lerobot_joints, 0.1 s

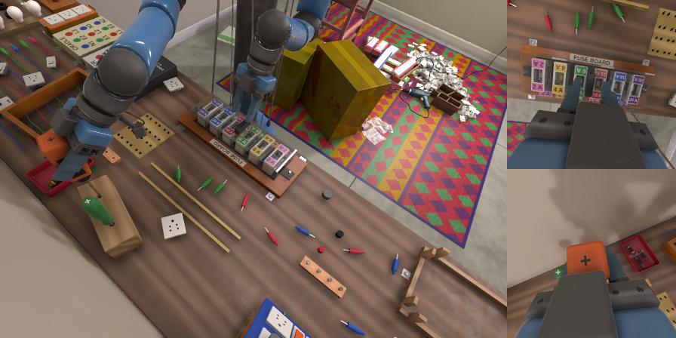R joints -8 44 56 -40 -69 56, 793 -254 1081, 55 -53 -65, -70 -72 0, 46. L joints -19 5 114 4 -99 -10, 493 55 1005, 30 -18 -94, -51 -86 0, 40. Torso joints 782. Base. Camera 1002 108 1529, -53 1 -85, -16 98 11
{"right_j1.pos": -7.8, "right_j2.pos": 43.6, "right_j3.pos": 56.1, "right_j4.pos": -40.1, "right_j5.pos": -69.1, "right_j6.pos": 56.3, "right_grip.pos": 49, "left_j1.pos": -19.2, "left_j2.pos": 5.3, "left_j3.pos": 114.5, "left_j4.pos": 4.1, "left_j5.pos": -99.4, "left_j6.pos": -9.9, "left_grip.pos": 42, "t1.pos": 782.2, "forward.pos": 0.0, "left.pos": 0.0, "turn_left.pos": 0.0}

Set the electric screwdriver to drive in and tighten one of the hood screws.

{"right_j1.pos": -9.8, "right_j2.pos": 38.8, "right_j3.pos": 68.9, "right_j4.pos": -36.7, "right_j5.pos": -73.2, "right_j6.pos": 47.9, "right_grip.pos": 39, "left_j1.pos": -15.6, "left_j2.pos": 4.7, "left_j3.pos": 115.6, "left_j4.pos": 11.5, "left_j5.pos": -96.1, "left_j6.pos": -15.8, "left_grip.pos": 0, "t1.pos": 782.1, "forward.pos": 0.0, "left.pos": -0.1, "turn_left.pos": 0.0}
